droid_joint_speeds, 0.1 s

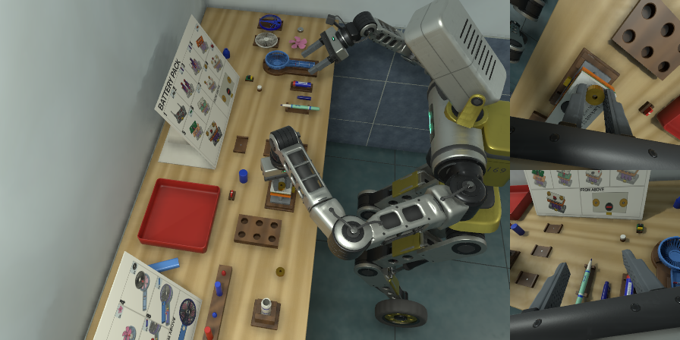R joints 9 56 13 129 -115 73 8, 458 -300 171, 76 31 -57, 38 -93 0, 72. L joints 89 34 -82 89 -90 98 168, 486 148 106, 0 0 -100, 92 39 0, 24. Torso joints 333. Base. Camera 428 859 1224, 10 -55 -83, -99 -17 -1

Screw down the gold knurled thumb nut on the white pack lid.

[0.00, 0.00, 0.00, 0.00, 0.00, 0.00, 0.00, 0.35, -0.01, -0.01, 0.01, 0.00, -0.01, 0.02, -2.05, 0.87, 0.000, 0.000, 0.000, 0.00]
